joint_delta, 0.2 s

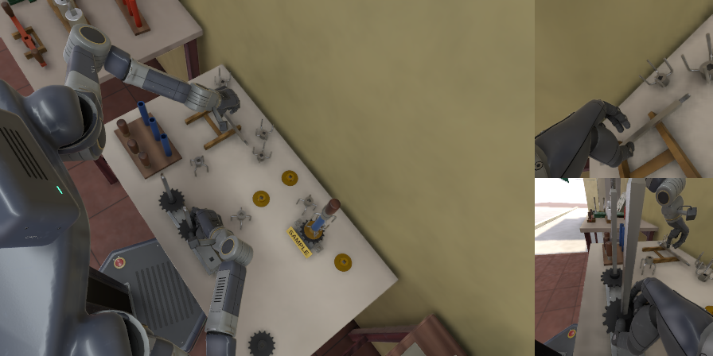R joints 36 34 -101 86 79 -55 -23, 247 82 797, -53 14 -84, 23 97 2, 14, tips 18 26 107, 17 66 109, 6 45 63, -10 43 56, -22 42 51. L joints 77 71 -122 86 25 -42 64, 471 444 797, -5 17 -98, -95 -30 0, 24, tips 15 -28 124, 24 -66 125, 6 -68 124, -10 -40 65, -21 -39 59. Torso joints 620. Base. Camera 255 -243 1946, 22 33 -92, 94 -33 10

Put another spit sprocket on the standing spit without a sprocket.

R500500500500500500500505t499496501i500504500m500499500r500499500l501500500 L502476495472479518500497t500500501i500501500m500500501r500500501l500500501 B500500500
